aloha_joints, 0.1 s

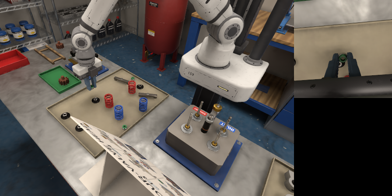R joints 38 47 96 0 37 53, 512 -351 60, 0 0 -100, -100 1 0, 17. Torso joints 544. Base. Camera 841 207 570, -59 -44 -68, -64 77 6
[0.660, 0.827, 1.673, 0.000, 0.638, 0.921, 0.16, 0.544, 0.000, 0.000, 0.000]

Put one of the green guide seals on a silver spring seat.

[0.598, 0.730, 1.790, 0.000, 0.621, 0.983, 0.00, 0.544, 0.000, 0.000, 0.000]
